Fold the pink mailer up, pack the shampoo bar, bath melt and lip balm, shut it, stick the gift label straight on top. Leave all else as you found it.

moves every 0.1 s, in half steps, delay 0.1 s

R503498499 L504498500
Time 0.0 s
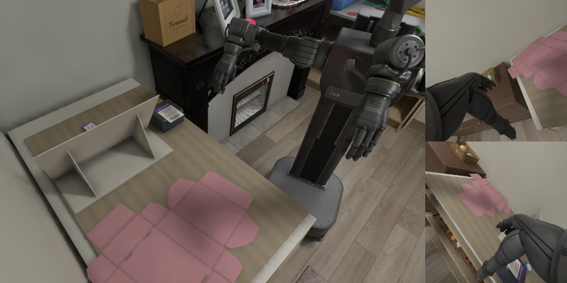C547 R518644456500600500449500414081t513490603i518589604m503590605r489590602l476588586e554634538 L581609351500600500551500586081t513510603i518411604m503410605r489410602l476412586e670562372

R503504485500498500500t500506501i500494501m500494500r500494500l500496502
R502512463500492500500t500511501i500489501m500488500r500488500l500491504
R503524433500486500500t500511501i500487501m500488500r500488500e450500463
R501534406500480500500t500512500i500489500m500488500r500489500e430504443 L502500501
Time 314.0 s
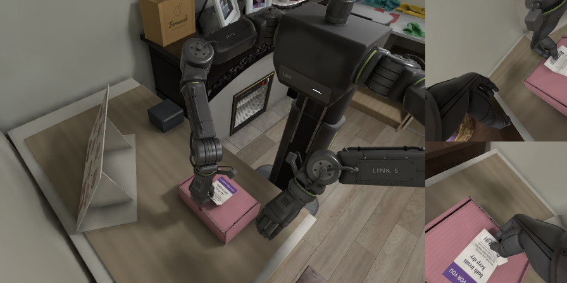C547 R501679355535588531440547435000t511537603i515544605m505543605r490539602l477550591e491600427 L538654323500600500586500551053t513493605i518428606m503428605r489427602l477426592e628584318

Rt500499500i500501500m499500500l500501500
R503506502i497502500m499501500r500502500l500502500
R502504504t499498500i499503500m499502500r500503500l500503500
Rt499498500i499503500m499502499r500504500l500503500
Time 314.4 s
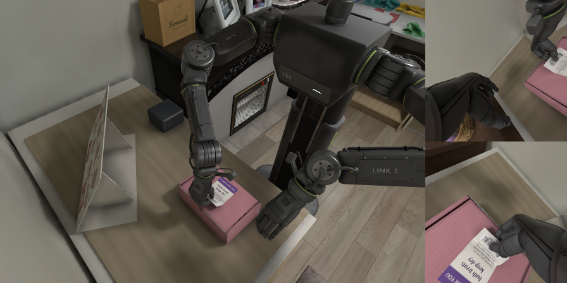C547 R501681355535588532441547435000t512535604i516546605m503546606r490540602l476552591e491602426 L538654322500600500586500551053t513493605i518428606m503428605r489427602l477426592e628584318

Rt500494500i499507500m500507499r500506500l500506500
Rt500493500i500508500m500508499r500509500l500504500
Rt501494501i501508501m500506500l500502501
Ri501507501m500502501r500507500l500498501
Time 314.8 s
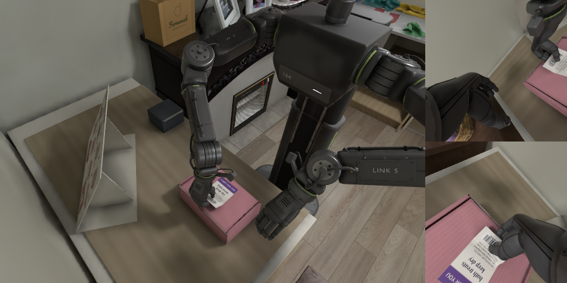C547 R501681355535588532441547435011t512529604i516552604m503552605r490548602l476556591e491602427 L538654323500600500586500551053t513493605i518428606m503428605r489427602l477426592e628584318

R499498502497500501500i501505501e501494498
R502496504494498506500t500499500i502503500l501499500
R504496505487498513500
R506498509480498523500i502501501
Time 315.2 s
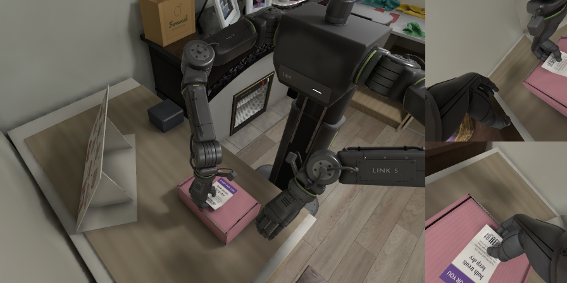C547 R501681355534589530440545434016t513526604i518556605m503554606r490553602l477555592e491600427 L538654323500600500586500551053t513493605i518428606m503428605r489427602l477426592e628584318

R508500510473498530500i500499500e483492522
R508502510467498536500i499497500e484500521
R508502510466498538500i499496499m500499499
R508502510463498538500i499496500
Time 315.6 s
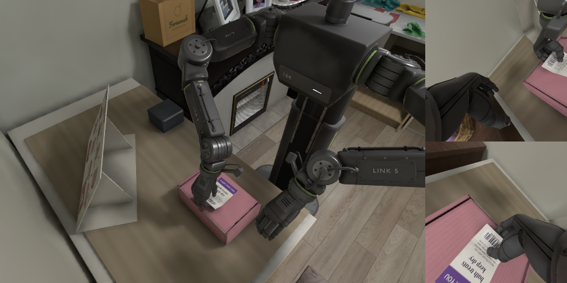C547 R501681355516597516435522428016t512526604i518556605m503553605r490553602l477555592e488598430 L538654323500600500586500551053t513493605i518428606m503428605r489427602l477426592e628584318

R510502511463500535500
R509504508466500530500
R508502505472500525500t500497500i500501500m500503501r500503500l500502500
R505502503480500516500i500502500
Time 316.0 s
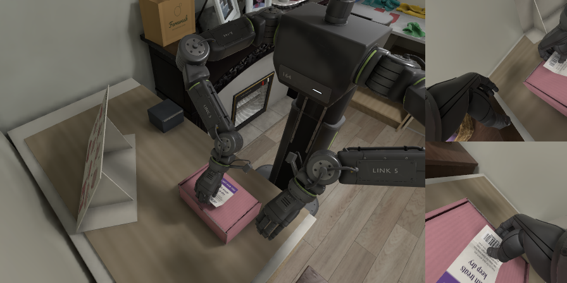C547 R501682356500600500433500426014t512526604i517554606m503552605r490553602l477555592e487600432 L538654323500600500586500551053t513493605i518428606m503428605r489427602l477426592e628584318

R500502500489500510500t500497500i500503499m500504500r500503500l500503500
R497500498494500506500t500495500i500505500m500504500r500503500l500504500
R495500497497500505500l500503500
R495500497494500506500t501493500i500505500m500505500r500505500l500505500
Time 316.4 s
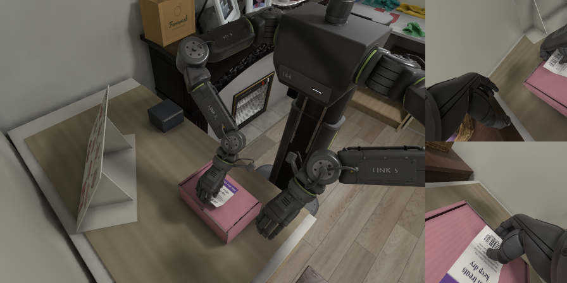C547 R501682355494600493433491426023t512522604i517558605m503557605r490557602l477559592e487602433 L538654323500600500586500551053t513493605i518428606m503428605r489427602l477426592e628584318

R494500498493500507500i500502500m500503500r500503500l500503500
R496498500489500510500t502492500i500504500m500505500r500505500l500505500
R496496500489500510500i500502500m500503500l500503500e502502497
R499492502499500502500t501491500i500505500m500505500r500505500l500505500
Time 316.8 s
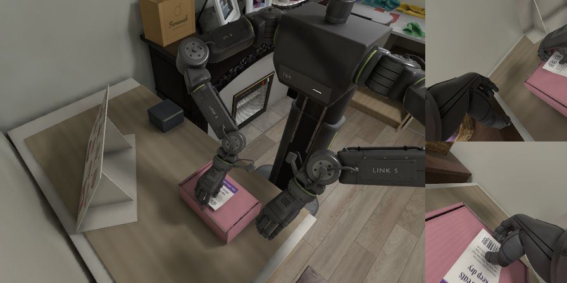C547 R500681354490599489434485426033t513516604i517562605m503562605r490562602l477564592e487602433 L538654323500600500586500551053t513493605i518428606m503428605r489427602l477426592e628584318

R505486508510500492500i500503500m500503500l500503500
R512484515517500485500t500491500i500505500m500505500r500505500l500505500
R517488521517500485500t500499500
R520496525514500485500t500499500i500506500m500506500r500506500l500505500
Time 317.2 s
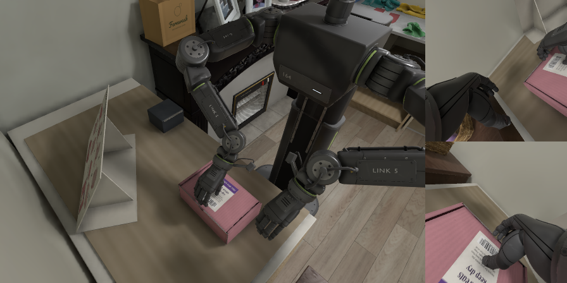C547 R502680356494600494433492426048t513507604i517567605m503567605r489568602l477570592e487599433 L538654322500600500586500551053t513493605i518428606m503428605r489427602l477426592e628584318

R520504525512500489500i500504500m500504500r500504500
R516510520t499497500i500505500m500505500r500505500l501503500
R514512516505500496500t499499500i500502500m500502500r500502500l500502500
R510514514t500495500i500505500m500505500r500505500l500505499
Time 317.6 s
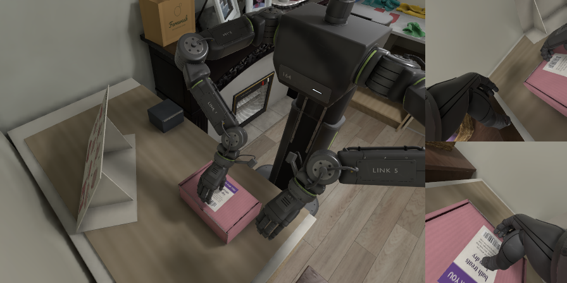C547 R504681358499600499433498426053t513506604i517572605m503572605r489572602l477574592e486599433 L538654323500600500586500551053t513493605i518428606m503428605r489427602l477426592e628584318

R508512513t500499500i500502500m500502500r500502500l500502499
R507510512t500494500i500506500m500506500r500506500l500505498
R506506509t500499500i500501500m500501500r500502500l500502499
R506506509t500492500i500506500m500506500r500506500l499507497
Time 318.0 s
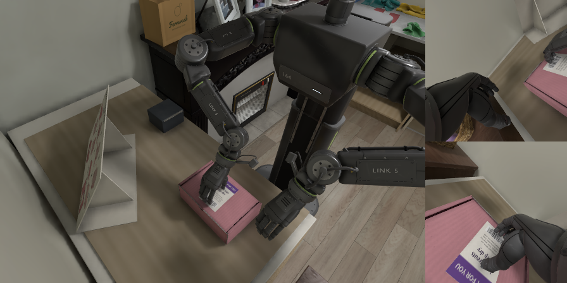C547 R505682360500600500433499426060t513504604i517577605m503577605r489577603l477576591e486600434 L538654323500600500586500551053t513493605i518428606m503428605r489427602l477426592e628584318

R506506509t500495500i500501500m500501500r500501500l499503499
R507506512t500487500i500506500m500506500r500506500l499507497
R507506512t500492500i500501500m500501500r500501500l500503499
R507506512t500485498i500506500m500506500r500506500l500506497
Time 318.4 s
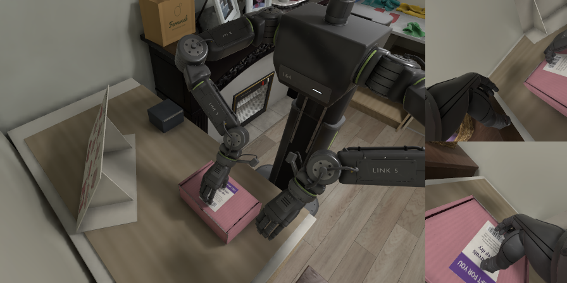C547 R506682361500600500433500426069t512499605i518581605m503581605r489582603l477580590e486600434 L538654323500600500586500551053t513493605i518428606m503428605r489427602l477426592e628584318

R506504509t501489496i500505500m500505500r500505499l500506497
R505504508t501489496
Rm501504500
Rt500501500
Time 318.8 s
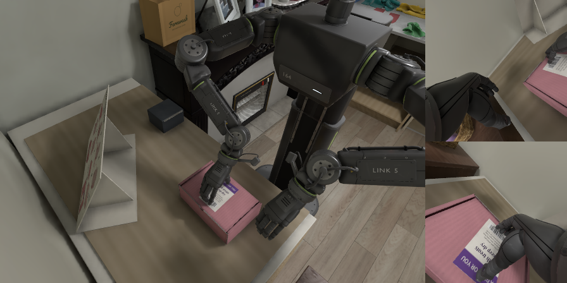C547 R507683362500600500433499426081t513486601i518585605m503585605r489587602l477586587e486601434 L538654323500600500586500551053t513493605i518428606m503428605r489427602l477426592e628584318

Rt499506503m501503500
hold
Rt500506502
Rt500506502
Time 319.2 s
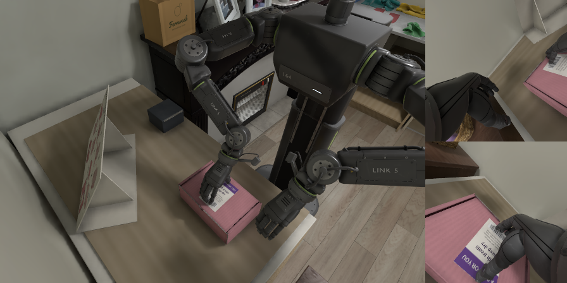C547 R507683362500600500433499426081t513488603i518585606m504587605r489587602l477586587e486601434 L538654323500600500586500551053t513493605i518428606m503428605r489427602l477426592e628584318

hold
Rt500506502
R499504502
R499506502t500509502i500498500m500497500
Rt500517504i500493502m500494501
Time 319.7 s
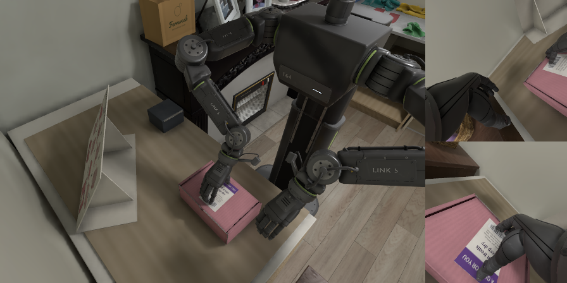C547 R507683362500600500433500426081t513490603i518585606m504588605r489587602l477586587e486601434 L538654323500600500586500551053t513493605i518428606m503428605r489427602l477426592e628584318

Rt500521504i500491502m500493501
Rt501519504i500495501
Rt501511502i500499500m500498500
Rt501505501i500503499
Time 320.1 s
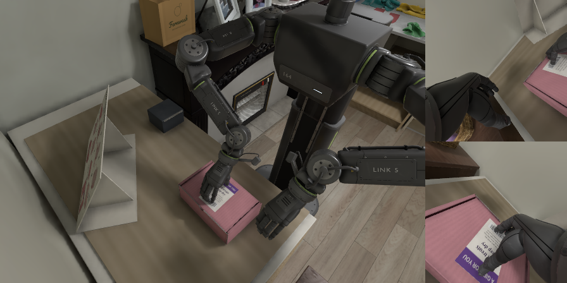C547 R508682362500600500433500426071t512497605i517578607m504583606r489587602l477586587e486601434 L538654323500600500586500551053t513493605i518428606m503428605r489427602l477426592e628584318

Rt501502501i500505499m500501500
Rt501501501i500505499m500502500
Rt501500500i500504499
R498504503t501500500i500502499m500503500
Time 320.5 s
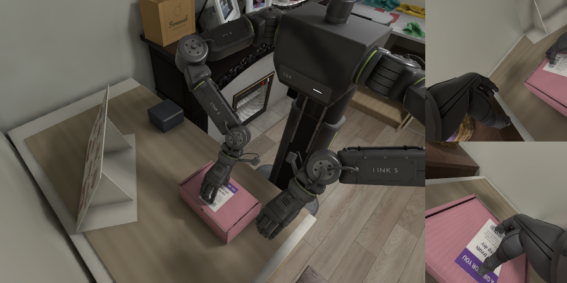C547 R507683362500600500433500426075t512495605i518583606m504583605r489587602l477586587e486601434 L538654323500600500586500551053t513493605i518428606m503428605r489427602l477426592e628584318

R498486503t501499500e499482497
R497462505500498500500i500503499e496466502
R491438511501488503500
R483420520502476504500t500498500i500505499
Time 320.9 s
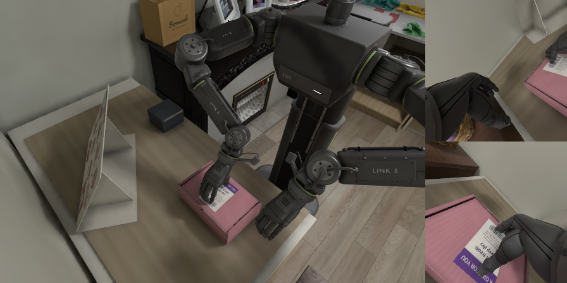C547 R507679362500600500434500425077t513494605i517582606m504586605r489587602l477586587e485597435 L538654322500600500586500551053t513493605i518428606m503428605r489427602l477426592e628584318

R477418528505464503500
R469420533507458504500
R468422534507454504500
R467424533507454504500e484426561
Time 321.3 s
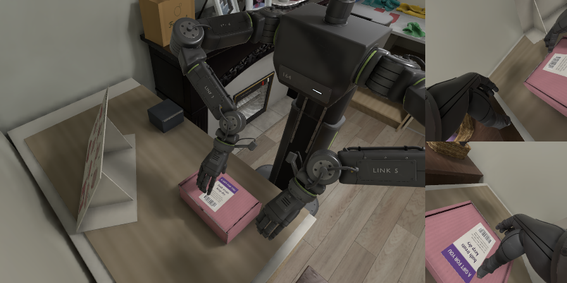C547 R503668366497600502448501415081t513493604i517586605m504586605r489587602l477586587e481586443 L538654323500600500586500551053t513493605i518428606m503428605r489427602l477426592e628584318

R467424533507452504500e489420565
R467426533508454503500e494426561
R469430533508456503500e494446561
R473438530506462502500e494462558
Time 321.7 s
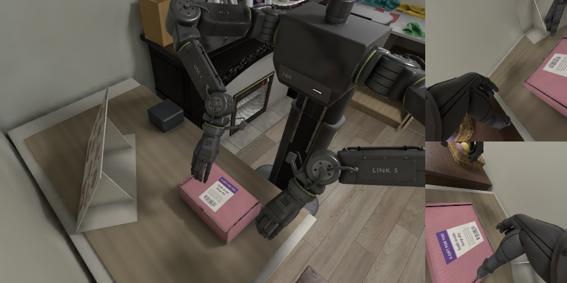C547 R497656371494600505473504404081t513493604i517586605m504586605r489587602l477586587e480575453 L538654323500600500586500551053t513493605i518428606m503428605r489427602l477426592e628584318

R481456521503472502500e496480540
Re498490522
hold
hold
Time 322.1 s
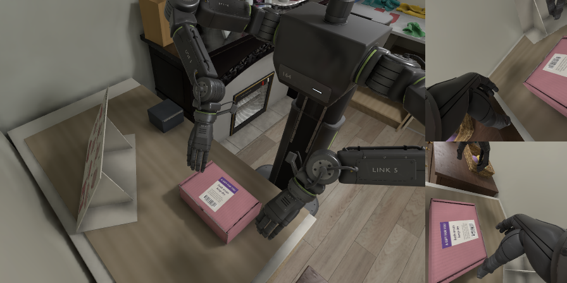C547 R495650373492600506485505401081t513493604i517586605m504586605r489587602l477586587e479573458 L538654323500600500586500551053t513493605i518428606m503428605r489427602l477426592e628584318

hold
hold
B500499500
B500493501
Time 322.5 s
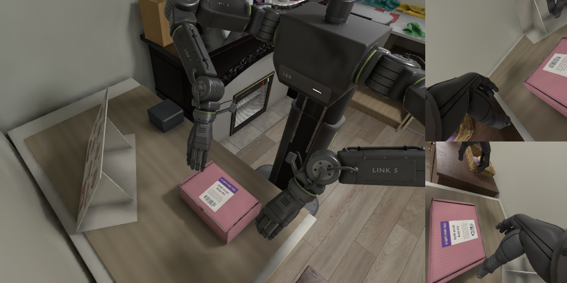C547 R495650373492599506485505401081t513493604i517586605m504586605r489587602l477586587e479573458 L538654323500600500586500551053t513493605i518428606m503428605r489427602l477426592e628584318

B501481501
B502466502
B502454503
B502444504
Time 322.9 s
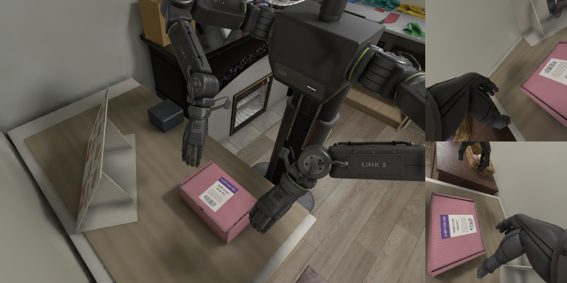C547 R487650381492599506486505401081t513493604i517586605m504586605r489587602l477586587e470573467 L530654331500600501586500552053t513493605i518428606m503428605r489427602l477426592e619583327

B502439504
B503437504
B503439504
B502445503
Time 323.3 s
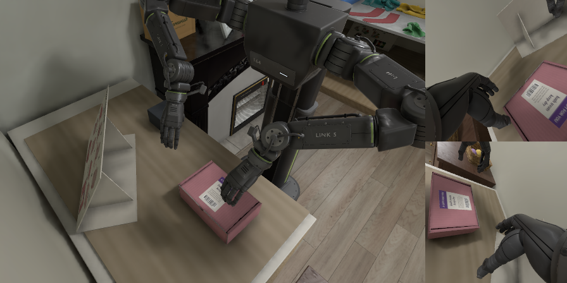C547 R469650399492600506487505401081t513493604i517586605m504586605r489587602l477586587e452573483 L513654349500600500585500553053t513493605i518428606m503428605r489427602l477426592e603584346

B502454503
B502465502
B501479501
hold
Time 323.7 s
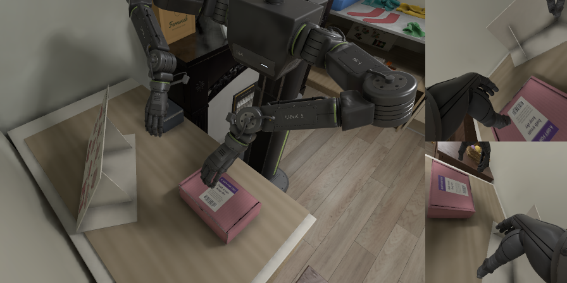C547 R458650410492600506487505401081t513493604i517586605m504586605r489587602l477586587e442573494 L503654360500600500585500553053t513493605i518428606m503428605r489427602l477426592e593584357

hold
hold
hold
hold
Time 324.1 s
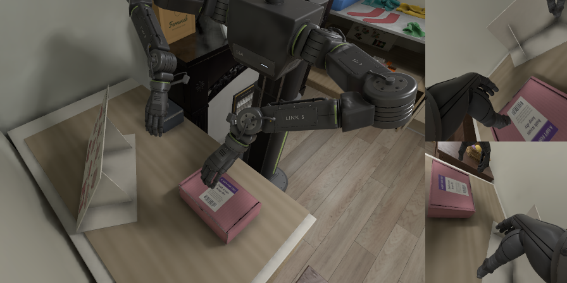C547 R460650409492599506487505401081t513493604i517586605m504586605r489587602l477586587e442573494 L504654359500600501585500553053t513493605i518428606m503428605r489427602l477426592e593584357

hold
hold
hold
hold
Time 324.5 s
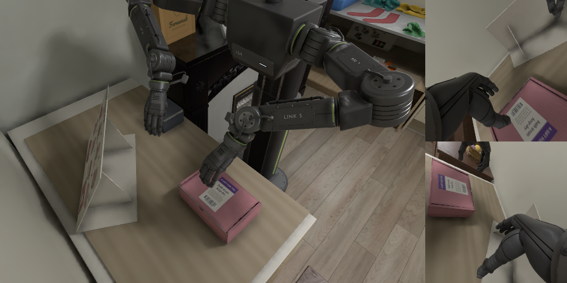C547 R459650409492600506487505401081t513493604i517586605m504586605r489587602l477586587e442573494 L503654360500600500585500553053t513493605i518428606m503428605r489427602l477426592e593584357

hold
hold
R487488520502486504500i500499500m500499500r500497500l500499501 Lt500499500i500501500m500502500r500501500
R476476537507472507500t500506500i500493500m500493500r500491500l500495503e496488540 Lt500496500i500504500m500505500r500505500l500504500
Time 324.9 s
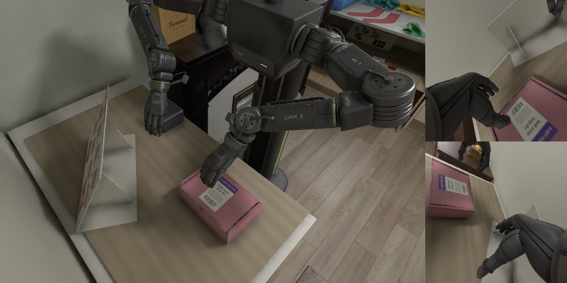C547 R459650410492599506488505401081t513493604i517586605m504586605r489587602l477586587e442572494 L503654359500600500585500553053t513493605i518428606m503428605r489428602l477426592e593584357

R465464551510458511500t500511500i500488500m500488500r500487500l500491504e493492559
R462460559511452512500t500512500i500488500m500488500r500487500l500492504 Lt500496500i500504500m500505500r500505500
R458458561511448512500t500511500i500489500m500488500r500487500l500492503 Lt500496500i500504500m500504500r500504500l500503499
R457458563513448513500t500512500i500489500m500489500r500494500l500491501 Lt500496500i500504500l500504500
